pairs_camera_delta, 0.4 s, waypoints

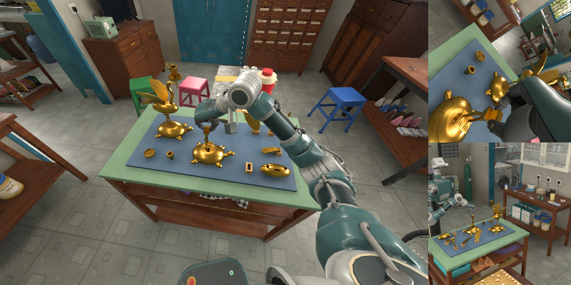R -24 -55 570, 2 41 91, -98 -17 10, 5, tips 18 34 124, 17 62 125, 6 45 63, -10 43 56, -22 42 51. Base. Camera 585, 0 -65 -76

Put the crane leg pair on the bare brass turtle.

position x=+0 y=-1 z=-1 rotation rx=+0.4 ry=-0.6 rz=-2.1 grip=-5 thumb thumb_x=+3 thumb_y=+29 thumb_z=-12 index index_x=+4 index_y=-29 index_z=-13 middle middle_x=+0 middle_y=+0 middle_z=+0 ring ring_x=+0 ring_y=-1 ring_z=+0 little little_x=+0 little_y=+0 little_z=+0 | base forward=+0 left=+0 turn_left=+0.0
